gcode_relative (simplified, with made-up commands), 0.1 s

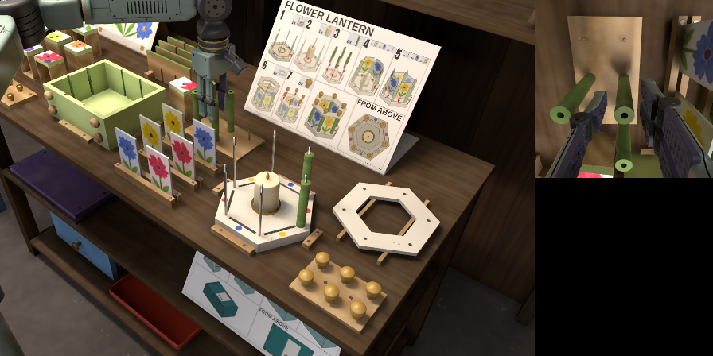R 771 -192 102, 0 0 -100, -92 40 0, 36. Camera -140 -526 701, 75 17 -64, 25 -97 4

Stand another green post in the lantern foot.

G91 G1 X0.1 Y0.1 Z-0.7
